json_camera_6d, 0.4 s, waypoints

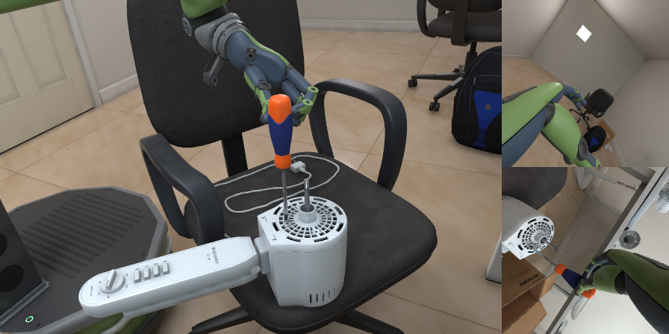R 16 -81 548, -4 67 -74, 99 14 7, 21, tips 26 49 144, 23 87 145, 6 83 147. L -296 -662 1097, 98 21 0, -13 62 -77, 118, tips 15 27 141, 23 -110 144, 6 -110 144. Camera 987, -10 -85 -52
{"right": {"position": [0.016, -0.081, 0.548], "rotation": [-0.155, 0.729, 0.666, 0.987, 0.143, 0.073], "gripper": 0.021, "thumb": [0.026, 0.049, 0.144], "index": [0.023, 0.087, 0.145], "middle": [0.006, 0.083, 0.147]}, "left": {"position": [-0.296, -0.662, 1.097], "rotation": [0.159, -0.757, -0.634, -0.133, 0.620, -0.773], "gripper": 0.118, "thumb": [0.015, 0.027, 0.141], "index": [0.023, -0.110, 0.144], "middle": [0.006, -0.110, 0.144]}}

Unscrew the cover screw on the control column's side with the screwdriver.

{"right": {"position": [0.016, -0.079, 0.552], "rotation": [-0.156, 0.732, 0.664, 0.987, 0.137, 0.081], "gripper": 0.006, "thumb": [0.027, 0.085, 0.132], "index": [0.023, 0.065, 0.143], "middle": [0.006, 0.068, 0.143]}, "left": {"position": [-0.295, -0.662, 1.097], "rotation": [0.160, -0.757, -0.634, -0.134, 0.620, -0.773], "gripper": 0.118, "thumb": [0.015, 0.027, 0.141], "index": [0.023, -0.110, 0.144], "middle": [0.006, -0.110, 0.144]}}
